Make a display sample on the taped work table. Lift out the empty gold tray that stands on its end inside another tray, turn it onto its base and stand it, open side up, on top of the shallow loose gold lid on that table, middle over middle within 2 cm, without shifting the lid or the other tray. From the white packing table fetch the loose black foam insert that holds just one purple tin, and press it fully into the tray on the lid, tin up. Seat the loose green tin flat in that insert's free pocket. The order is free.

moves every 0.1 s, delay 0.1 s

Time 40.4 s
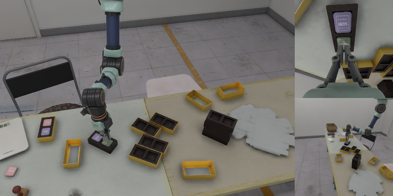C543 R454717420509599494549501587009e459677497

R485500508505500508540
R491503505503500505540
R497501502501500502540
hold
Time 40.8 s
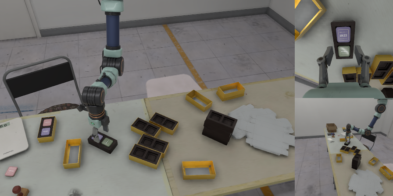C543 R449716423500600500548500588063e459677496

hold
hold
hold
R500509500
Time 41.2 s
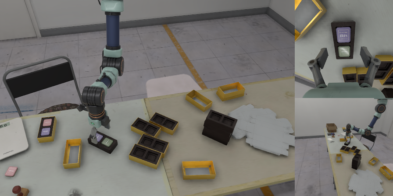C543 R449716423499600500549500587082e459677496

R500517500500500499496
R501519501
R500518500500500500492
R500516500
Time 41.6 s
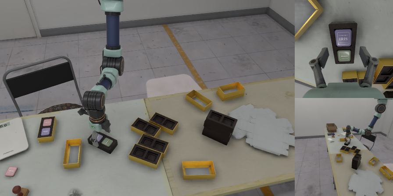C543 R449723423500600500549500587077e459677497

R500514500
R500508501
hold
hold
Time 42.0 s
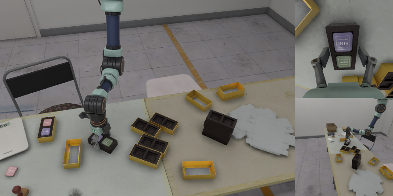C543 R449728423500600500549500587074e459677498

hold
R500500499500500500482
hold
hold
hold
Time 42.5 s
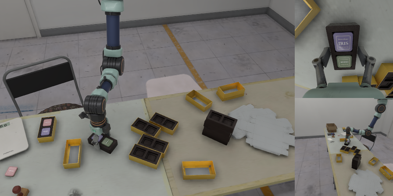C543 R449728423500600500549500587066e459677498

hold
hold
R500499501
R500491500
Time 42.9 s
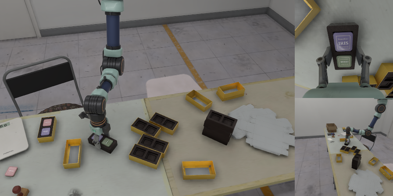C543 R449728423500600500549500587058e459677498

R500481500
R500473498499500500500
R500469496498500500500
R500473495498500500500
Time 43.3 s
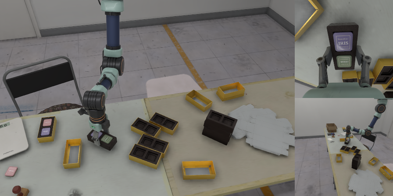C543 R449720423500600499549501587058e459677497

R499480495
R499490497499500500500
R500497499
hold
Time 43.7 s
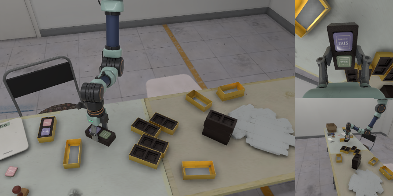C543 R448711420500600496549503587058e458676495

hold
B500502500
B500510500
B500523500
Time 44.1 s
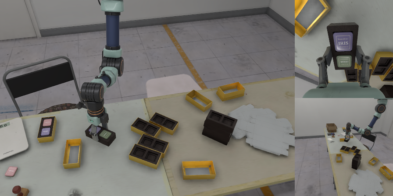C543 R449711421500600496549503587058e459676495

B500535500
B500536500
B500527500
hold
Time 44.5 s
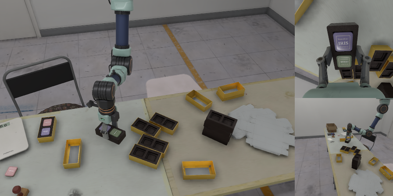C543 R462711424500600496549503587058e471676498

hold
hold
hold
hold
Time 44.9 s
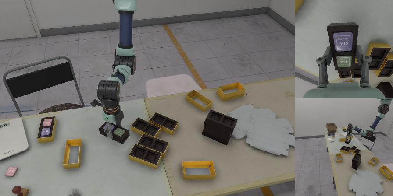C543 R463711424500600496549503587058e474676498

hold
R504491492497499500500
R510481483494498501500
R519473473493497501500
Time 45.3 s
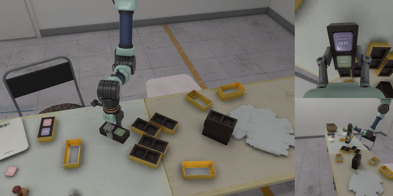C543 R464710423500600494548505588058e474676498

R529468467492495500500
R537468467492494499500
R544471470493494499500
R549475475495493499500
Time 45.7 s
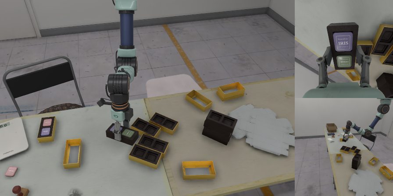C543 R476697410500599483542515589058e477672489

R552477479496492498500
R556480484497492498500
R557484489499493498500
R559487495500493498500
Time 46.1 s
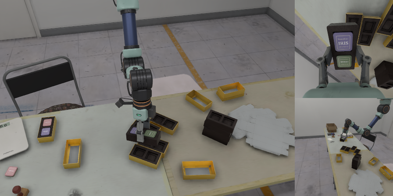C543 R499687400504597477532520592058e486667479

R560488499500492499500
R561491504501492499500
R561493508502492499500
R559495513502492499500
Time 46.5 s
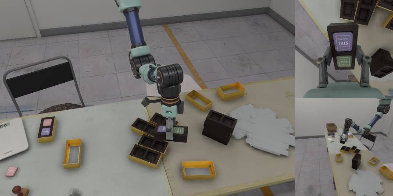C543 R525682400507597479522519596058e497662475

R559497517503492499500
R557499522504492500500
R556500525504492501500
R553502530504492501500
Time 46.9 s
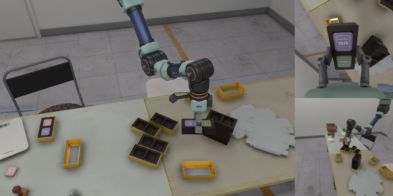C543 R551680407509598484510515598058e510657474

R551504534504492502500
R547506536504493502500
R546507539505493503500
R543509543505493504500
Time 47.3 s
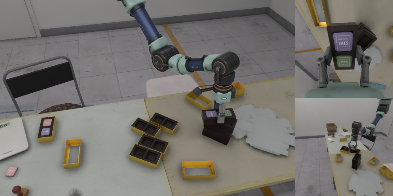C543 R574682421507599491498509600058e521653479

R540510545505492504500
R538512545504492503500
R538513544503493502500
R538515544501493501500
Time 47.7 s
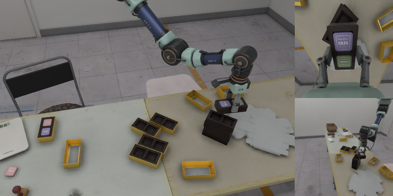C543 R592686441501600498486502599058e532649486

R538518545500493500500
R534521544501494500500
R532523544501494499500
R528526542500494499500
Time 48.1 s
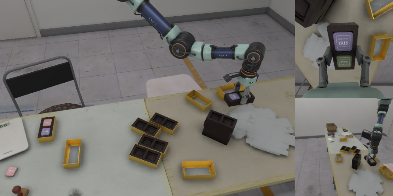C543 R608694461499600499476500597058e541646495

R523529539500494499500
R516526528500496499500
R510520518500498499500
R504511507500499499500
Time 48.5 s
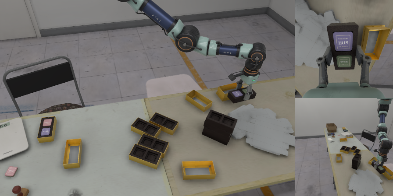C543 R618706478499600499468500595058e546643503

hold
hold
hold
R499500509501500499500
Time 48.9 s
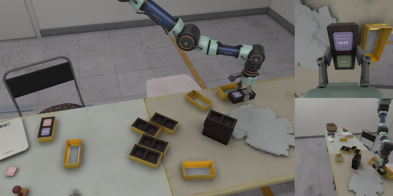C543 R619709480500600499468501595058e547642503

R498500519501500498500
R496502530501500497500
R495502535501500497500
R494501538502500497500
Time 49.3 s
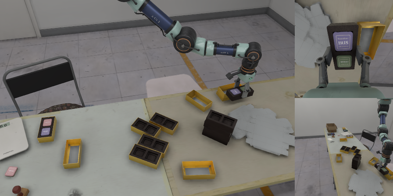C543 R618709487503600500468501595058e543649508

R494501537502500497500
R496503529501500497500
R497505521501500498500
R499507511
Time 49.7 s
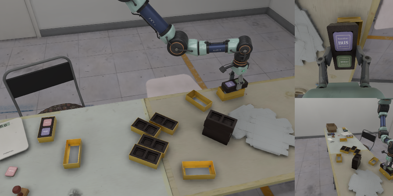C543 R616710502508600502468501595058e537657515

R500509504
R500506501501500500500
hold
hold
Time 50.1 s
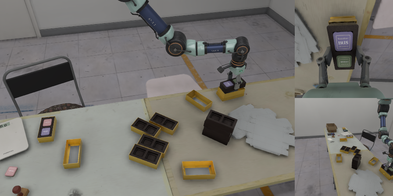C543 R615713506508600503468500595058e535659516

hold
hold
R500501499499499500500
R500502499
R500502500
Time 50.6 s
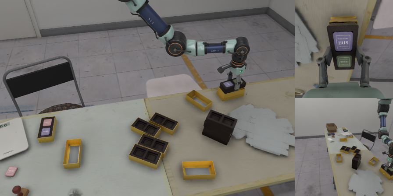C543 R615713505508600503467500594058e535659516

R499501500
R498501500500500501500
R499502500499500503500
R501502500499500504500
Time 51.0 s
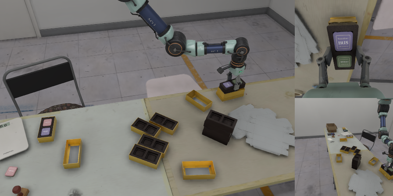C543 R615714505507600502467500594058e535659516

R501501500499500504500
R501502500498500504500
R501502501498500504500
R501502501499500503500
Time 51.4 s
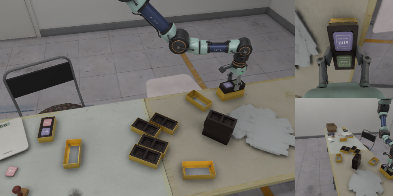C543 R615715505501600500467500594058e539655517

R501502500
R500504500
R500505500
R500505500
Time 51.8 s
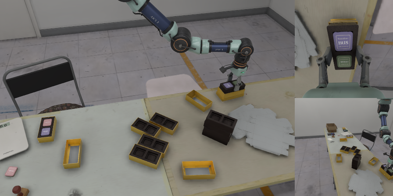C543 R616716505499600499467500594058e541653517

R500504500
hold
hold
hold
R500500500500501499510
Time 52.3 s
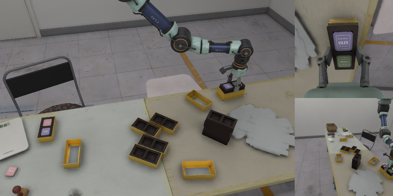C543 R616717505499600499467500594058e541653517

hold
R499501500500500500500
hold
R500497500
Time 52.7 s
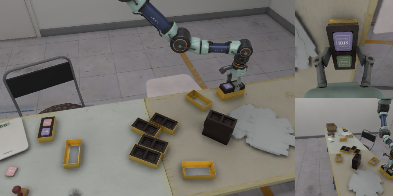C543 R616717505499600499468500595068e541654517

R500490500
R500486500
R500487500
R500491500
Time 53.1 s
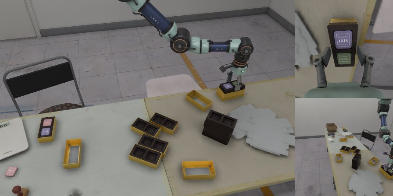C543 R616714505499600499468500595068e540654517

R500496500
hold
hold
R500500500500500500460
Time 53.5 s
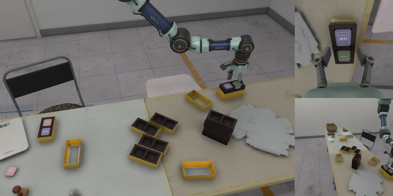C543 R616711505499600499467500595068e540654517

R500500500500500500460
R500500500500500500460
R500500500500500500463
hold
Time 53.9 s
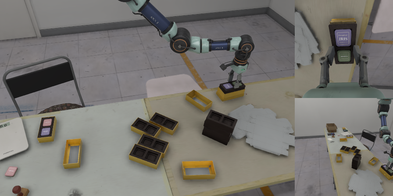C543 R616711505499600499468500595042e540654517

hold
hold
hold
R500503500
R500509500
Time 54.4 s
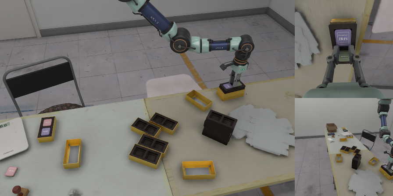C543 R616711505499600499467500595024e540654517

R500513500
R500514500
R500513500
R500511500
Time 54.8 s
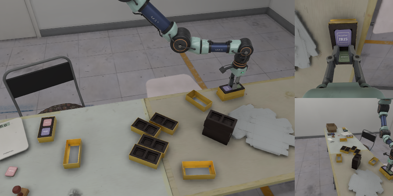C543 R616716505499600499468500595024e541654517

R500508500
R499505500
hold
hold
hold
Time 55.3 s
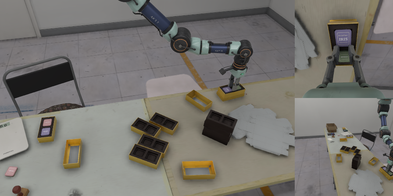C543 R616718505500600500467500595024e541654517

hold
R498493501
R497481500500500501540
R496469499500500500540
R494464497500500500540
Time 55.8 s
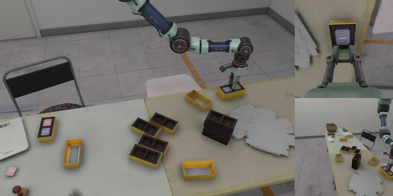C543 R615712505499600500467500595030e540654517

R492469497500500501540
R494477498500500501540
R496488499500500501534
hold
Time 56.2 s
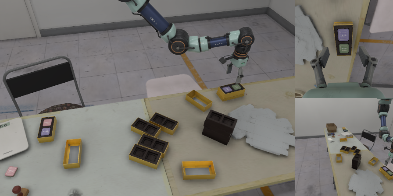C543 R612700504500600499467500595083e538656516

hold
R501500500500500500500
hold
hold
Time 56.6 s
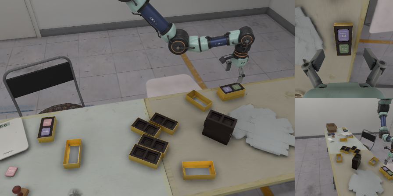C543 R612700504499600499467500595096e538656516

hold
hold
hold
hold
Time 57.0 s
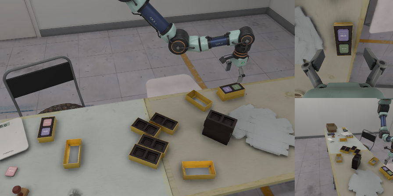C543 R612700504499600499467500595096e539656516

hold
hold
hold
hold
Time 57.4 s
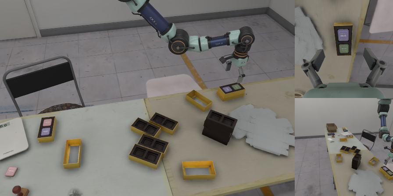C543 R612700504499600499467500595096e539656516

done
